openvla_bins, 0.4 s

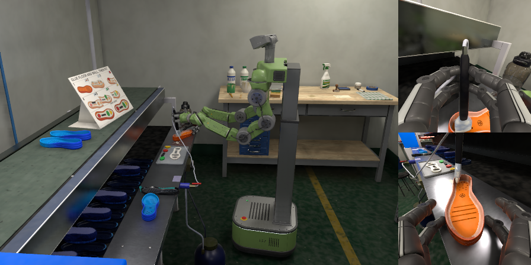R -84 -14 2580, -55 58 -60, -81 -19 56, 103, tips 18 -57 146, 18 62 147, -18 44 147, -18 -43 147. L -164 -115 2417, -67 -12 73, 72 -32 61, 9, tips 18 12 145, 18 -13 145, -18 -14 146, -18 13 146. Base. Camera 869, -1 -94 -33

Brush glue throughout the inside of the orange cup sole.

128 128 128 128 128 128 209 128 128 128 128 128 128 128 128 128 128 128 128 145 124 144 146 134 116 0 128 128 128 128 128 128 128 128 128 128 128 128 128 128 128
